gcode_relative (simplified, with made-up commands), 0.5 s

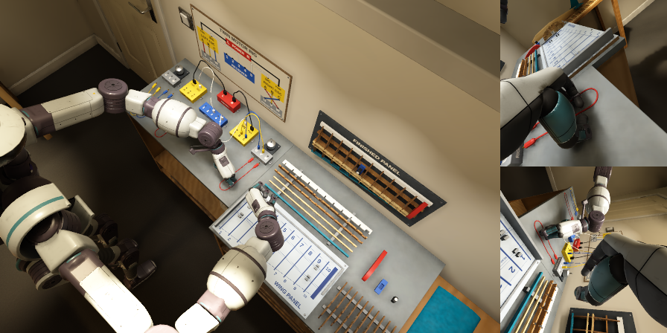R 665 -535 202, 74 10 -66, -1 99 14, 14, tips 22 34 153, 23 82 155, 8 54 93. L 647 -297 -14, 1 0 -100, 15 99 0, 6, tips 24 -39 133, 27 -77 134, 8 -54 93. Base. Camera 286 -821 1421, 30 31 -90, 70 -71 -1

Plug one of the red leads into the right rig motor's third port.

T1 G91 G1 X0.0 Y0.0 Z0.0 A0.0 B0.0 C0.0 S14.4
T2 G91 G1 X0.0 Y0.0 Z0.0 A0.0 B0.0 C0.0 S0.0
T2 M100 (thumb) 0.0 -5.6 -0.1
T2 M100 (index) 1.1 6.6 0.2
